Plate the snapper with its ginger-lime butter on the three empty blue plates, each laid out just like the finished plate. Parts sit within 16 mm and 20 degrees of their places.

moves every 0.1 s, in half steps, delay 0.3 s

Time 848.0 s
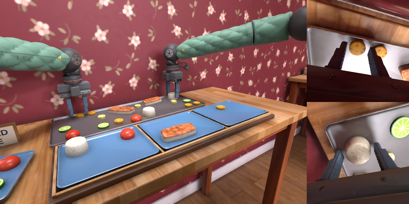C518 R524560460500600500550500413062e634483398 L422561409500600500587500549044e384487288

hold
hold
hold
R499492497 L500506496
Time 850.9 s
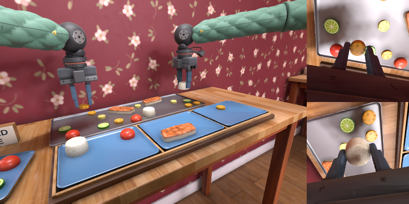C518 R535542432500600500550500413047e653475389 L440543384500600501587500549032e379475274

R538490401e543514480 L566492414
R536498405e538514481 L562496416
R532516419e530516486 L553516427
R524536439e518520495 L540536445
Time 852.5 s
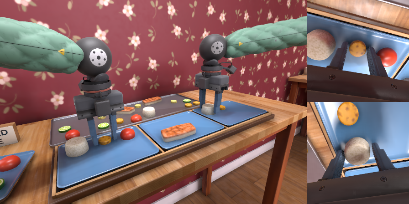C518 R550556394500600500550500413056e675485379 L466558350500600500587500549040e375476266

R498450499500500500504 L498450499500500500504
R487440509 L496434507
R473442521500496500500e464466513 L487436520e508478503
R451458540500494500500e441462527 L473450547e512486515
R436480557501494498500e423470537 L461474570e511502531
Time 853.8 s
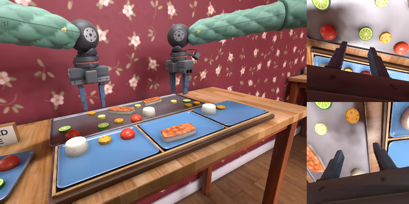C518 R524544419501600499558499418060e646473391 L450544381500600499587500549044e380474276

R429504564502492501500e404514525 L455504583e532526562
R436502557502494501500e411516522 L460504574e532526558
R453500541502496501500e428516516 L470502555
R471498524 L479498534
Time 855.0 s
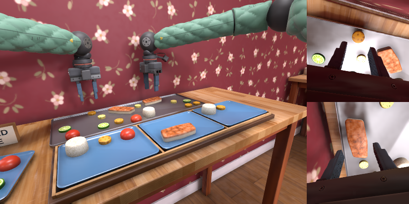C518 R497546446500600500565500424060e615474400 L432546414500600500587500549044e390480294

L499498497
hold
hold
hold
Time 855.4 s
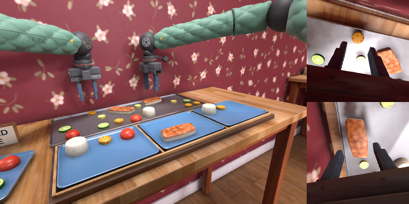C518 R497547446500600500565500424060e615474400 L432547414500600500587500549044e391480294

R499514497 L499516497
R501534498 L502538497
R501550498 L501556498
R499552497500498500500 L498558499
R499542497 L499548497
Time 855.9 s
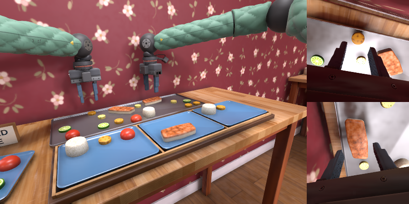C518 R497549445500600500565500424060e615475400 L432550414500600500587500549044e390481294

R499524497e480514506 L500530496
R500508496e481508504 L500510496
L500500496
hold
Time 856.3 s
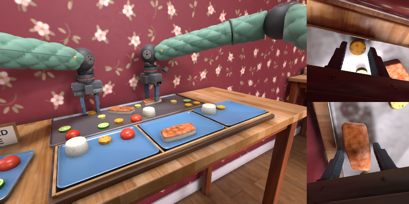C518 R497560446500600500566500425060e614480402 L432562415500600500587500549044e389487296

R500498500500500500485 L499498497500500500486
hold
hold
hold
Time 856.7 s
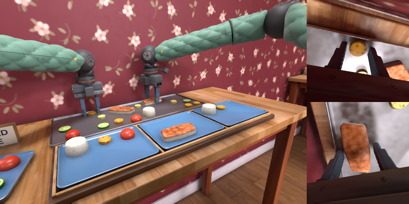C518 R497561446500600500566500425060e614480402 L433563414500600500587500549044e389488296

R500494496 L499494497
R499478497 L501478498e512498515
R499460497 L501460498
R499440497 L499440497
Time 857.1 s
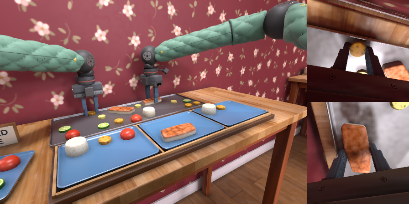C518 R497561446500600500566500425047e614480402 L432563414500600500587500549032e389488296

R499428497 L498430496
R499436497 L499440497
R499458497 L499460497
R499478497 L500478500
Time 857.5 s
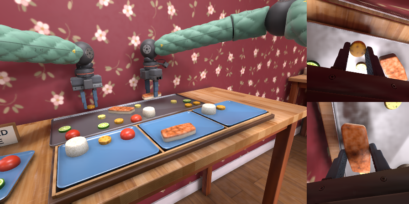C518 R497552446500600500566500425047e615477401 L432553414500600500587500549032e390484295

R499492497 L499492497
hold
hold
hold
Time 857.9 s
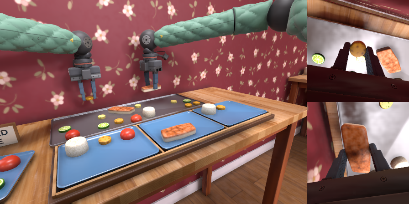C518 R497544446500600500566500425047e615474400 L432546414500600500587500549032e390481294

hold
hold
L499496497
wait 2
R516494482500502500500e500500500 L519496488
R534492465 L542494479
R555490450500504500500 L565490468500498500500e511492509
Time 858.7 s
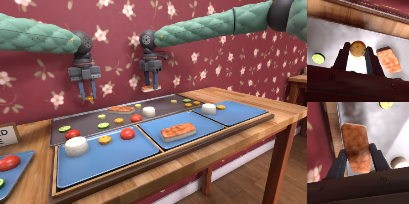C518 R497544446500600500566500425047e615474400 L432546414500600500587500549032e390481294

R571490436500504500500 L582490459500496500500e512488510
R578490428500504500500 L593490457e513492513
R579488427500506500500 L596490456501496498500e515494517
R576490427500506500500 L594492455e517492518
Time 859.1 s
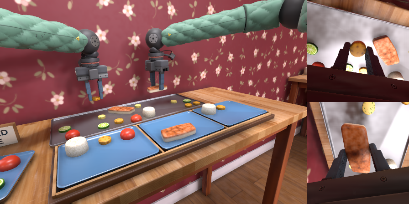C518 R506544438500600500564500423047e624472398 L443545409500600500587500550032e391478294

R575490429498506499500 L590492455500496500500
R576490427498506499500 L593492454
R578492428499506497500e571516474 L593492457498496499500
R578490428499506497500e569514470 L590492458
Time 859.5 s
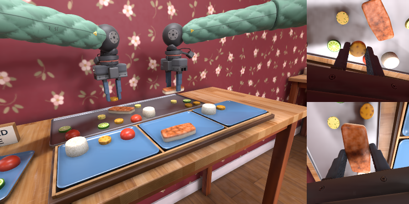C518 R523542422499600500561501421047e643472392 L464544399500600501585500552032e393474294

R579490427500506500500e573522466 L594490455501496498500
R576488427500506500500e572526465 L591488456
R576488427498506499500e570532464 L591490456498498499500
R578492428498506499500e572540460 L593496454498496499500e543486537
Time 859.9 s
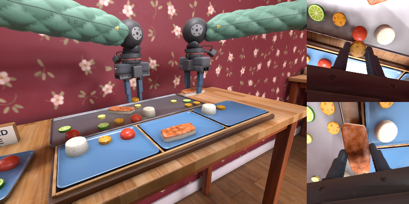C518 R541541406500600500558500418047e662475384 L485543390500600500584500555032e398469298

R577500430498506499500e570546459 L590502458e545490538
R562516442e556544467 L573516466500498500500e537502535
R545536455498504499500e541544476 L552538474e528516534
R524554473e522536490 L527554484e516528531
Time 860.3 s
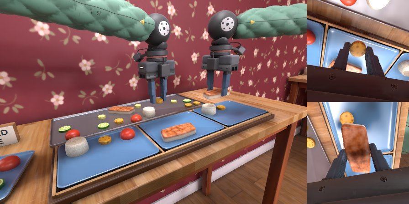C518 R558540390500600500554500416047e681483374 L506542380500600500582500557032e406464303

R509560489e506526501 L509560494e507536526
R499546497e499516506 L499548497e504532519
R499530497500500500508e497510505 L500532496500498500508
R500512496 L500512496
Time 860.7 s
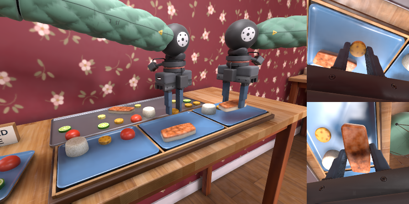C518 R566550382500600499552500415047e691492368 L515551376500600500582500558032e412465309

R500500496
hold
hold
hold
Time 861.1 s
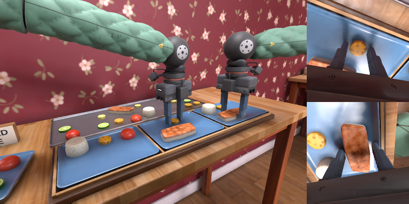C518 R566556382500600499552500414055e691494368 L516558376500600500581500558040e412469311

hold
R501476498 L499474497
R499454497503498499489 L499450497501500498520
R494444501503494499500 L493436503501496498500
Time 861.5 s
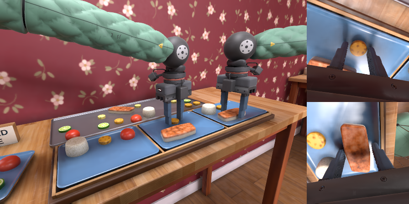C518 R566556382500600499552500415055e691494368 L516558376500600500581500558040e412469311

R488446511500486500500 L482436510500490500500
R478458531498476499500 L460452527500482500500e496486488
R470474545500468500500e462468523 L443470542500476500500
R460488555500464500500 L429488552500472500500
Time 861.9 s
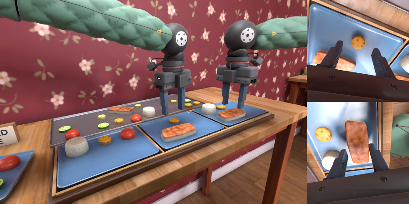C518 R566547383500600500555500416044e691492368 L515547377500600500580500560060e411466308

R457496561500462500500 L425500555500468500500
R456502562500462500500 L423504555500468500500
R456504562502462501500e447484535 L425504555502468501500e495516504
R457504561502464501500e445484534 L428504554502468501500e499512506
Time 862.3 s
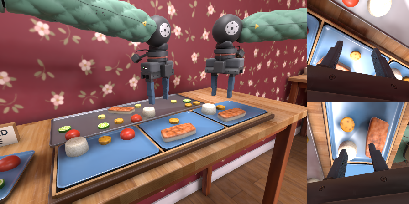C518 R559543394500600499574499432044e684486372 L502542387500600500567500574060e409463305

R457504561502464501500e443488535 L425502555502468501500e501518510
R457506561502462501500e443492535 L423506555502468501500e501524513
R458504559502462501500e444494533 L427506553500470500500e502524515
R463502552502464501500 L430504551500472500500e504526519
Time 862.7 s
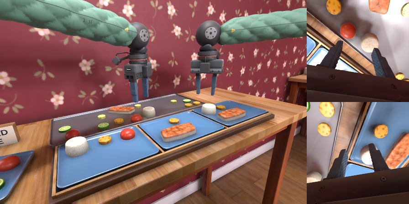C518 R549544409500600499590500456044e673482379 L485544400500600500546500589060e406465303

R471502543502470501500 L439504544502474501500e510524522
R479502529501480498500 L456500532502482501500
R487498518501486498500 L471496520502488501500
R493496507 L486498508
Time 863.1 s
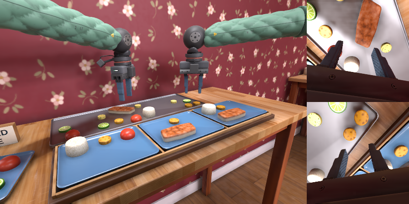C518 R541546422500600500599500483044e663480385 L469546413500600499525501597060e405469304

L496498500
hold
hold
R499518497 L498516496
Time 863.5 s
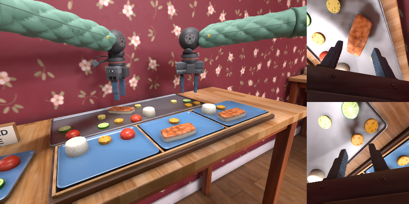C518 R538546426500600500600500492044e659480388 L464546417500600500518500598060e405470305

R499540497 L497536498
R499556497 L497550498500498500500
R499558497e487522513 L499554497
R500548496e488518511 L499542497
R499528497e489514510 L499526497
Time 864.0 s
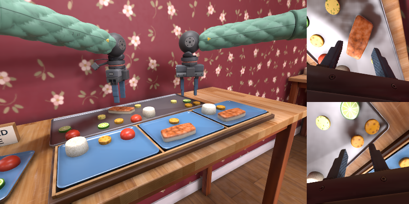C518 R538551426500600500600499492044e658482389 L464550417500600500518500598060e405472306

R500512496e487510509 L500510496
Re491506506 L500500496500498500500
R499496497
R498496499500500500487 L499496497500500500485
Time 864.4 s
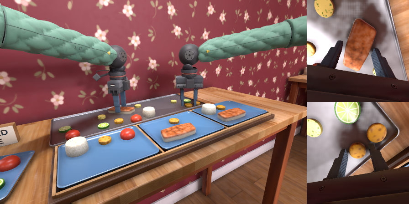C518 R538562426500600500600500491044e658485390 L463560417500600500517500599060e404477307

hold
hold
hold
R499494497 L499494497
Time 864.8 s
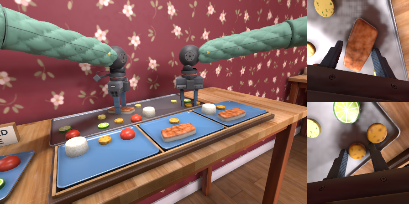C518 R538562426500600500600500491044e658486390 L464561417500600500516500599060e404477308

R499478497 L499480497
R499460497 L499460497e510492506
R500442496 L499440497e512482503
R502430497 L499430497e512482503
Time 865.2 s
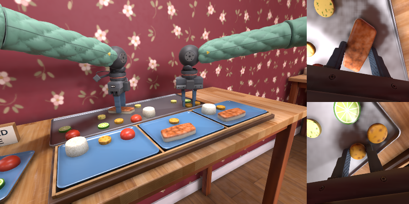C518 R538562426500600500600500491032e658486390 L464561417500600500516500599047e404477308

R501438498 L499438497e511488505
R498456499 L499456497e510496506
R498478499 L498478499
R499492497 L498492499
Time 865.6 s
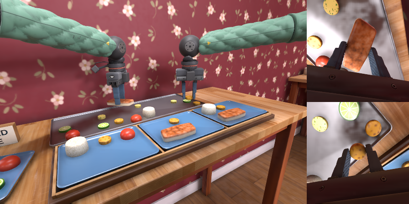C518 R538551426500600500600500491032e659482388 L463550417500600500516500599047e405471306

hold
hold
hold
hold
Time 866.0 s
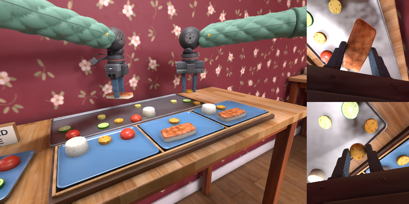C518 R538546426500600500600500491032e659481388 L463544417500600500516500599047e406469305

R493496484 L500496477500496500500
R486494470e484494507 L503494454500492500500
R480490450e482488505 L502490428501488498500
R474486432e480488506 L504490408501482498500
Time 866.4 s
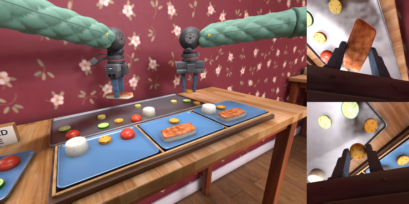C518 R538546426500600500600500491032e659481388 L464544417500600500516500599047e406469305

R470486424e476490508 L503490398500478500500
R468488423e472488511 L505490397500476500500
R469492422e470484510 L507490398500476500500
R471492423 L507492398498476499500
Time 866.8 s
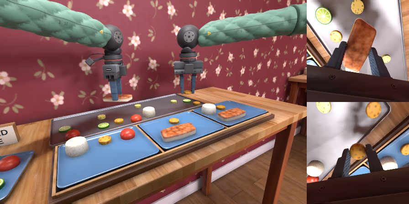C518 R534545416500600500600500492032e657478388 L464543403500600500507500600047e399465295

R470490424 L504492399498476499500e475482446
R468488423 L503490398500476500500e478480444
R469490422 L505488397500474500500e477484443
R471498423 L505490397498474499500e478488444
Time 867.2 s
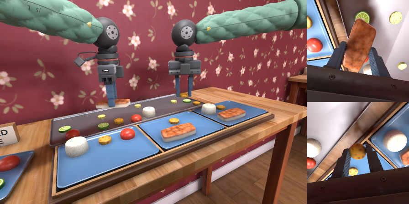C518 R527543399500600500600500491032e652474389 L465542380500600501488499599047e391459281

R476514437 L505490397498476499500e480488442
R480530452 L505492397498476499500e481490441
R489538472 L505494402498476499500e482494442
R496544488 L505502402500476500500e482498442
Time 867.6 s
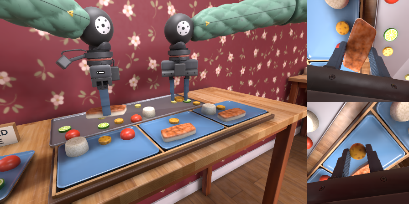C518 R520542383500600500600500491032e645469390 L466540358500600501470499595047e385453266

R500538496 L504518418500480500500e485506460
R499528497 L503536438497486501500
R498516499 L502554466497492501500
L500560488500496500500
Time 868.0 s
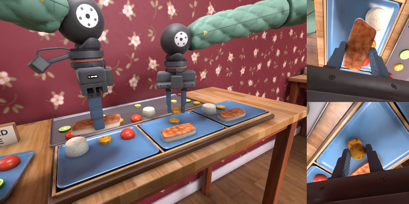C518 R517551376501600500600499491032e640470393 L467540337500600501453499588047e381450251

R501498498 L500548496e496522526
R502496497500500500508 L502532497500500500509e499514521
L502514497500500500500e499510513
hold
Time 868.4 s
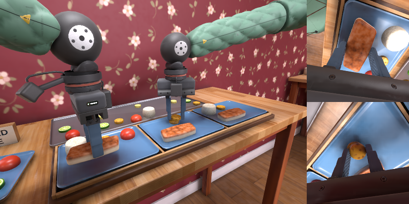C518 R517555376500600500600500491032e639472394 L467551328500600500446500584047e378454250

hold
hold
hold
hold
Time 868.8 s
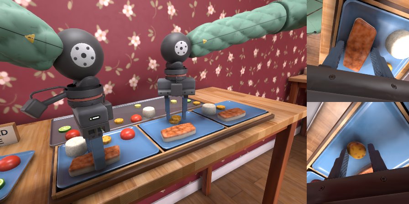C518 R517555376500600500600500492040e639472393 L467556328500600500446500584056e379455251

hold
L500498500
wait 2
L501498498
hold
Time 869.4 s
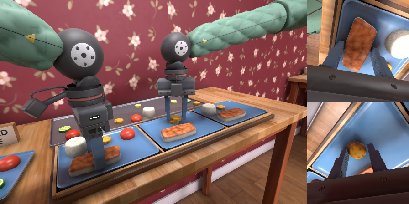C518 R517555376500600500600500491040e639472393 L467556328500600500446500584056e379455251

R501494498 L501494498
R501474498 L501474498
R497454501 L498452499500500500495
R487442513e490480496 L486440510
R475444532e479478499 L473440528500502500500
R458464559e461490509 L452458550500504500500
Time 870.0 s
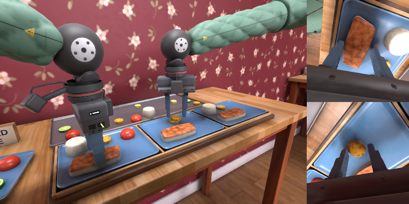C518 R517552376501600500600499491040e639472393 L467553329500600500446500584056e379454251

R445488576e446504518 L436484568500504500500
R439500587e438508520 L425500578500504500500
R439504587502500501500e436512519 L425504578500504500500e495526527
R442504582e435514521 L427506575502504501500e496526533
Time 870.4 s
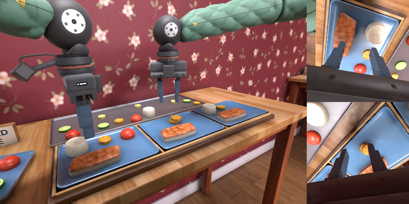C518 R511542386500600500600500491040e636468393 L460542337500600500448500585051e378452247

R441504583e429516519 L426504576502506501500e497526538
R442504584e427518518 L428506577502506501500e500528542
R443508583e426522517 L428508577502504501500e502530546
R444506578e424522516 L432506575502504501500e505528548
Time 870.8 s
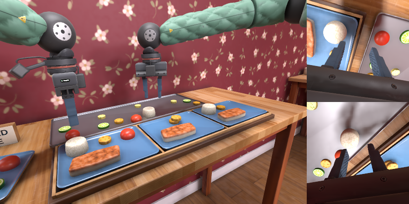C518 R497544406500600499600500491040e624469396 L443544355500600499451501587051e377457251

R449504574e426522513 L436504568502504501500e505526548
R463502555e440520509 L452504550502504501500e507522542
R476500535e455518507 L470500533
R490496515 L489498514
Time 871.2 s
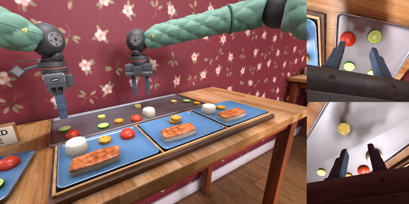C518 R485546424501600499600499492040e610472400 L427546373500600500454501589051e377462258

hold
hold
hold
hold
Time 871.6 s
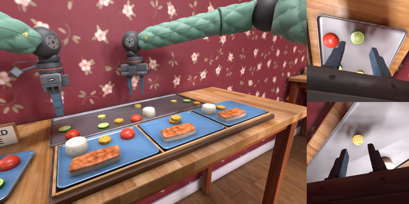C518 R480546431500600500600500492040e603473401 L421547379500600500455500589051e378464262

hold
L501496498
R503498499
hold
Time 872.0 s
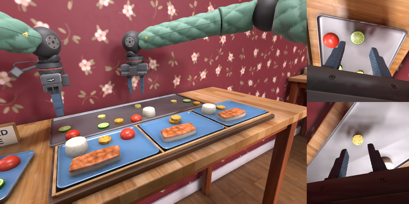C518 R480547431500600500600500492040e603473401 L421547379500600500455500589051e378464262

hold
hold
R501516498 L501518498
R501538498 L501540498
R501556498 L498556499
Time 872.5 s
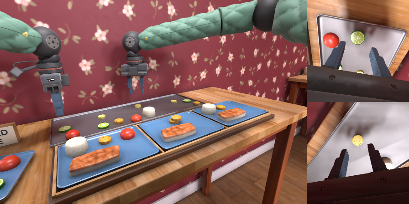C518 R480547431500600500600500492040e603474401 L421547379500600500455500589051e378464262

R501558498e481534512 L500558500
R501548498e480528509 L501548498
R503528499e481524507 L502528497
R504512498e485518505 L502514497
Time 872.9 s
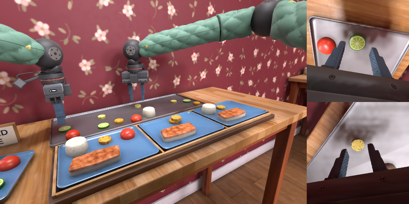C518 R480556431500600500600500491040e602477402 L421557379500600500455500589051e377468264

L501500498
hold
R501496498500500500487 L501498498500500500486
L501498498
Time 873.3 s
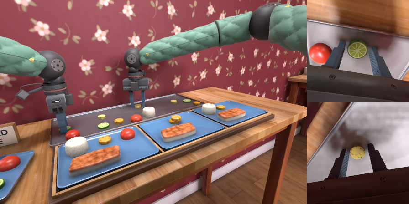C518 R480563431500600500600500492040e602480403 L421563379500600500455500589051e376471266

hold
hold
R501494498 L501494498
R501480498 L501478498
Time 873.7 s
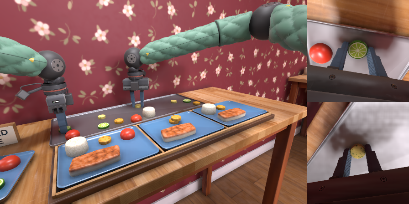C518 R480562431500600500600500492029e602480403 L421563379500600500455500589038e376471266

R501462498 L501460498
R501442498 L501442498e508484505
R501430498 L501432498e511478505
R501440498 L503440499
R501458498 L503458499
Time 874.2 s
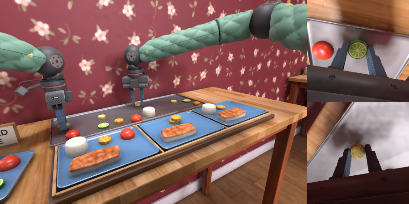C518 R480559431500600500600500492029e602479402 L421559379500600500455500589038e377470265

R501480498 L501478498
hold
hold
R519496488 L515496491
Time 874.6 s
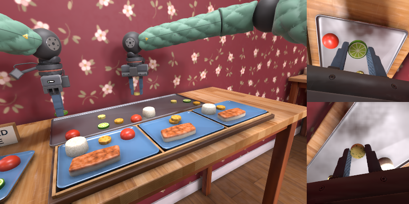C518 R480547431500600500600500492029e603474401 L421547379500600500455500589038e378464263

R541494476 L532494480
R567490464e553498495 L555490469
R585490454e572496491 L569490461e509488508
R591490449e579504491 L577490456e511486512
